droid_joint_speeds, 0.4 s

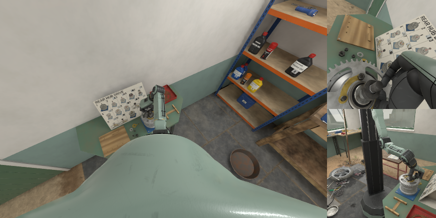R joints 0 25 71 32 -94 -86, 612 103 144, 0 -9 -100, 3 100 -9, 0, tips 22 42 129, 24 69 131, 8 54 77, -14 50 69. Torso joints 826. Base. Head -3 58. Camera 99 -4 992, 53 -3 -85, -5 -100 0

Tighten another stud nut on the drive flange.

[-0.12, 0.41, -0.67, -0.15, -0.48, -1.34, 0.96, 0.002, -0.009, 0.000, 0.001, 0.011, 0.000, 0.000, -0.003, 0.010, 0.000, 0.000, 0.007, 0.000, 0.000, 0.000, 0.000, 0.00, 0.00]
